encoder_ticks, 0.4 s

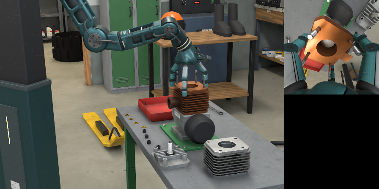R joints 60 21 85 14 -68 158, 343 -407 202, 0 0 -100, -77 63 0, 125, tips 0 -72 153, 60 35 153, -61 35 153. Torso joints 828. Base. Camera -1030 -1163 664, 78 55 -30, 57 -82 -3
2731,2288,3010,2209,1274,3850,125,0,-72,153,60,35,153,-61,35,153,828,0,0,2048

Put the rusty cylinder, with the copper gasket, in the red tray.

2735,2280,3079,2210,1224,3861,110,0,-25,149,2,1,138,-2,1,139,829,0,0,2048
